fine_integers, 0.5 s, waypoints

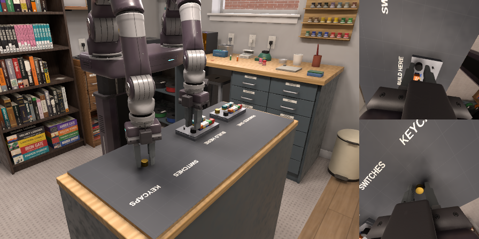R 417 -333 872, 1 0 -100, -50 -86 0, 30. L 413 -100 910, 0 0 -100, -100 0 0, 27. Base. Camera 917 -755 1283, -60 69 -40, 75 66 1
41684,-33330,87186,-30332,8165,-109,2965,41302,-10026,90987,-22228,22130,-30,2700,0,0,0

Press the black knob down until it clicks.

41694,-33335,87168,-30331,8165,-108,2965,41215,-10039,91041,-22234,22136,-123,0,-21,19,0
